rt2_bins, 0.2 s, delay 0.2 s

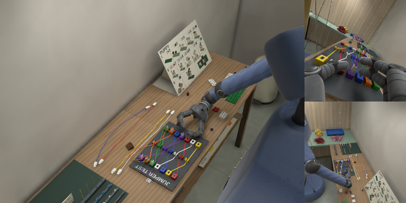R 628 -342 66, -11 98 -13, 89 16 43, 25, tips 0 -28 159, 15 20 160, -15 20 160. Base. Camera -80 654 1445, 49 -52 -69, -73 -68 -1

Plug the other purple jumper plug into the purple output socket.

0 128 128 129 128 128 128 222 128 129 128 128 128 128 128 128 128 128 128 128
